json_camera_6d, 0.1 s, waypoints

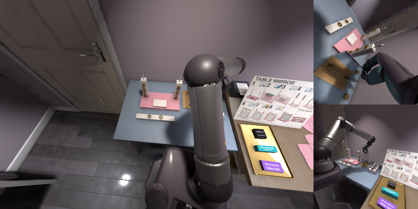R 261 -137 742, 2 18 98, -100 -8 3, 0, tips 15 37 124, 23 52 125, 7 52 126, -9 41 57, -21 40 52. Base. Camera 745, 0 -53 -85
{"arm": {"position": [0.261, -0.137, 0.742], "rotation": [-0.083, 0.981, -0.175, -0.996, -0.079, 0.030], "gripper": 0.000, "thumb": [0.015, 0.037, 0.124], "index": [0.023, 0.052, 0.125], "middle": [0.007, 0.052, 0.126], "ring": [-0.009, 0.041, 0.057], "little": [-0.021, 0.040, 0.052]}, "base": [0.000, 0.000, 0.000]}

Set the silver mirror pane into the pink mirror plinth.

{"arm": {"position": [0.260, -0.151, 0.719], "rotation": [-0.078, 0.983, -0.165, -0.997, -0.074, 0.031], "gripper": 0.000, "thumb": [0.016, 0.050, 0.119], "index": [0.022, 0.048, 0.122], "middle": [0.005, 0.043, 0.122], "ring": [-0.009, 0.041, 0.057], "little": [-0.021, 0.041, 0.052]}, "base": [0.000, 0.000, 0.000]}
